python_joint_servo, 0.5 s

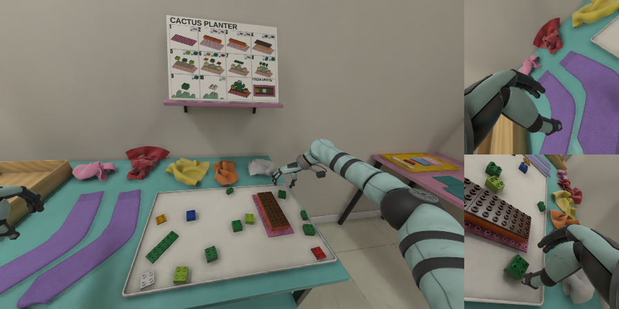R joints 79 66 -63 48 150 -84 -46, 640 -387 66, -1 1 -100, 47 88 1, 51, tips 13 7 104, 18 71 105, 3 72 105. L joints 138 98 -122 119 -120 64 -141, 523 336 186, 0 0 -100, -100 -8 0, 53, tips 13 -6 104, 18 -72 106, 3 -72 105. Torso joints 165. Base. Head -15 18. Camera 210 -24 503, 83 -24 -51, -25 -97 6
right.servo_j([1.373, 1.154, -1.105, 0.838, 2.612, -1.471, -0.807])
right.gripper.move(0.051)
right.move_thumb(0.013, 0.007, 0.104)
right.move_index(0.018, 0.071, 0.105)
right.move_middle(0.003, 0.072, 0.105)
left.servo_j([2.402, 1.716, -2.130, 2.083, -2.091, 1.118, -2.454])
left.gripper.move(0.053)
left.move_thumb(0.013, -0.006, 0.104)
left.move_index(0.018, -0.072, 0.106)
left.move_middle(0.003, -0.072, 0.105)
torso.move(0.165)
base.move(0.000, 0.000, 0.000)
head.move(-0.257, 0.310)

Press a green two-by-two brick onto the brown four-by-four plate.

right.servo_j([1.357, 1.132, -1.070, 0.809, 2.580, -1.484, -0.817])
right.gripper.move(0.052)
right.move_thumb(0.013, 0.009, 0.105)
right.move_index(0.018, 0.070, 0.105)
right.move_middle(0.003, 0.070, 0.105)
left.servo_j([2.402, 1.716, -2.129, 2.083, -2.089, 1.118, -2.455])
left.move_thumb(0.013, -0.007, 0.105)
head.move(-0.257, 0.311)
